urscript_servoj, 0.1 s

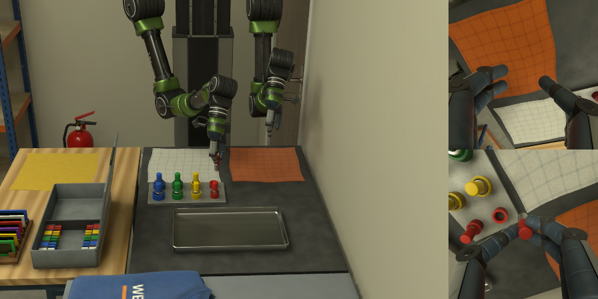R joints -34 22 102 -29 -100 -138, 533 32 922, -6 2 -100, -94 33 6, 7, tips 0 -13 144, 12 11 146, -12 11 146. L joints 6 5 140 18 -108 164, 443 225 984, 0 0 -100, 93 -38 0, 40, tips 0 29 146, 12 -28 147, -12 -28 147. Torso joints 577. Base. Camera 2279 -64 1868, -88 6 -46, 6 100 2
servoj([-0.5989, 0.3888, 1.7884, -0.5086, -1.7368, -2.4038]) # right
rq_move(241) # right
set_thumb([0.000, -0.013, 0.144]) # right
set_index([0.012, 0.011, 0.146]) # right
set_middle([-0.012, 0.011, 0.146]) # right
servoj([0.1002, 0.0843, 2.4498, 0.3186, -1.8769, 2.8544]) # left
rq_move(175) # left
set_thumb([0.000, 0.029, 0.146]) # left
set_index([0.012, -0.028, 0.147]) # left
set_middle([-0.012, -0.028, 0.147]) # left
set_torso([0.577])
set_base([0.000, 0.000, 0.0000])

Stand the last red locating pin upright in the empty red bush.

servoj([-0.5540, 0.4567, 1.6461, -0.5496, -1.7021, -2.3057]) # right
rq_move(255) # right
set_thumb([0.000, 0.000, 0.139]) # right
set_index([0.012, 0.000, 0.142]) # right
set_middle([-0.012, 0.001, 0.142]) # right
servoj([0.1005, 0.0839, 2.4512, 0.3191, -1.8778, 2.8547]) # left
rq_move(174) # left
set_thumb([0.000, 0.028, 0.146]) # left
set_base([0.000, 0.000, 0.0006])
